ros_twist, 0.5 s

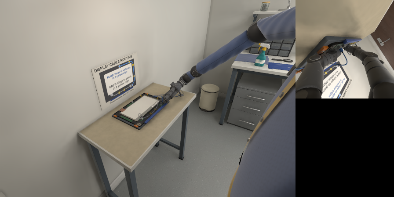R 769 -411 864, 15 91 -38, -75 35 55, 53, tips 0 -22 178, 15 10 179, -15 97 175. Base. Camera 164 330 1468, 61 -59 -52, -72 -70 -5

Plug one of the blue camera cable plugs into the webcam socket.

twist: {linear: {x: 0.000, y: -0.021, z: 0.023}, angular: {x: 0.00, y: 0.00, z: 0.00}}
gripper: {position: 0.053}
thumb: {thumb_x: 0.000, thumb_y: 0.000, thumb_z: -0.002}
index: {index_x: 0.000, index_y: 0.000, index_z: 0.000}
middle: {middle_x: 0.000, middle_y: 0.000, middle_z: 0.000}
cmd_vel: {linear: {x: 0.000, y: 0.000}, angular: {z: 0.000}}
